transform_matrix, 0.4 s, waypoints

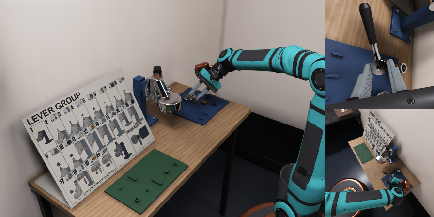R 644 73 106, 23 66 -71, 54 52 66, 27. Base. Camera -399 919 906, 70 -45 -55, -55 -84 -1
matrix: -0.810 0.538 0.233 0.644 0.537 0.522 0.663 0.073 0.235 0.662 -0.712 0.106; gripper: 0.027
base: 0.000 0.000 0.000

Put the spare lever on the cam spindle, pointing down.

matrix: -0.951 -0.284 0.120 0.663 -0.019 0.444 0.896 0.102 -0.307 0.850 -0.428 0.134; gripper: 0.001
